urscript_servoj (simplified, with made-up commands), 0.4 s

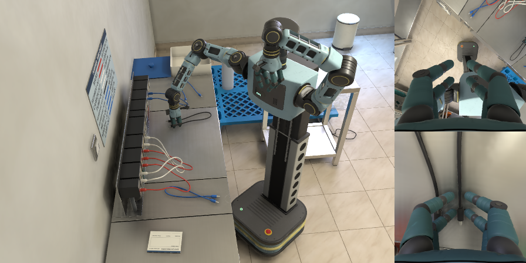R joints 57 90 -99 94 86 -49 -61, 321 -515 883, 0 0 -100, 39 92 0, 17, tips 18 -17 130, 19 15 129, -19 15 129, -19 -15 129. L joints 168 30 -119 83 -27 115 -40, 317 157 1499, 0 0 -100, 0 -100 0, 22, tips 19 19 131, 19 -19 131, -19 -19 131, -19 19 132. Torso joints 837. Base. Camera 1258 905 2325, -46 -59 -67, -76 65 -6
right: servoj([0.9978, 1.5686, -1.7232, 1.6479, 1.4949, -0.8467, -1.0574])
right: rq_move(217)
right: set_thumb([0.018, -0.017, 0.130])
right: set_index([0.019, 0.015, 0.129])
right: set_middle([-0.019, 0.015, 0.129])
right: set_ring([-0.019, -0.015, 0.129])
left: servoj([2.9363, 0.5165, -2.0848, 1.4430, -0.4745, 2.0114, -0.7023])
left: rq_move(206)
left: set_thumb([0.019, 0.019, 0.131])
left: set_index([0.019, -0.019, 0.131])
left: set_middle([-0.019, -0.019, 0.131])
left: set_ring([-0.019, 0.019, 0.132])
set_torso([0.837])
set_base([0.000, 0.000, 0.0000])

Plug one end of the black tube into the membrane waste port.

right: servoj([0.9945, 1.5624, -1.7269, 1.6403, 1.4961, -0.8389, -1.0592])
right: rq_move(226)
right: set_thumb([0.018, -0.016, 0.132])
right: set_index([0.019, 0.015, 0.132])
right: set_middle([-0.019, 0.013, 0.130])
right: set_ring([-0.019, -0.003, 0.127])
left: servoj([2.9339, 0.5120, -2.0843, 1.4368, -0.4741, 2.0126, -0.7034])
left: rq_move(205)
left: set_thumb([0.019, 0.019, 0.132])
